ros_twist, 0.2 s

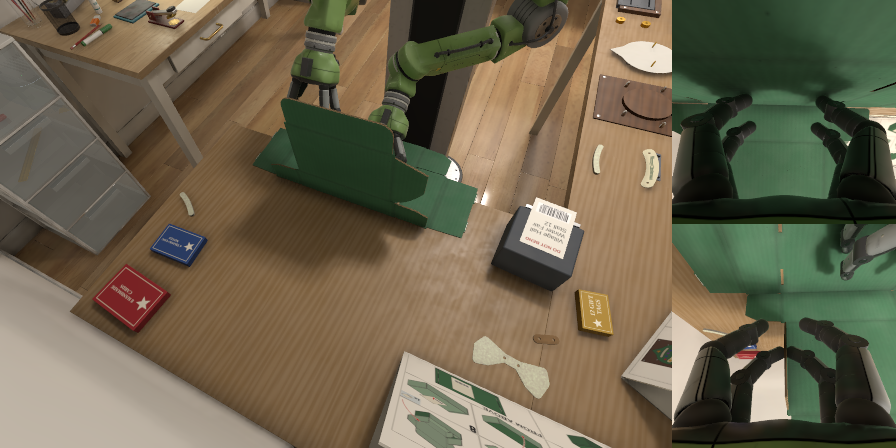R 481 -110 942, 55 0 -84, -1 100 0, 33, tips 18 -24 147, 18 25 147, -18 9 145, -18 -6 145. L 452 26 830, 83 0 -56, 0 100 0, 70, tips 18 43 147, 18 -43 146, -18 -42 147, -18 42 147. Base. Camera 946 219 1463, -45 -27 -85, -44 90 -6

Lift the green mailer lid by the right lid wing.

right_twist: {linear: {x: 0.031, y: 0.003, z: 0.010}, angular: {x: 0.00, y: 0.09, z: 0.00}}
right_gripper: {position: 0.033}
right_thumb: {thumb_x: 0.000, thumb_y: 0.000, thumb_z: 0.000}
right_index: {index_x: 0.000, index_y: 0.000, index_z: 0.000}
right_middle: {middle_x: 0.000, middle_y: 0.000, middle_z: 0.000}
right_ring: {ring_x: 0.000, ring_y: 0.000, ring_z: 0.000}
left_twist: {linear: {x: 0.003, y: 0.001, z: -0.001}, angular: {x: 0.00, y: 0.00, z: 0.00}}
left_gripper: {position: 0.071}
left_thumb: {thumb_x: 0.000, thumb_y: 0.000, thumb_z: 0.000}
left_index: {index_x: 0.000, index_y: 0.000, index_z: 0.000}
left_middle: {middle_x: 0.000, middle_y: 0.000, middle_z: 0.000}
left_ring: {ring_x: 0.000, ring_y: 0.000, ring_z: 0.000}
cmd_vel: {linear: {x: 0.000, y: 0.000}, angular: {z: 0.00}}
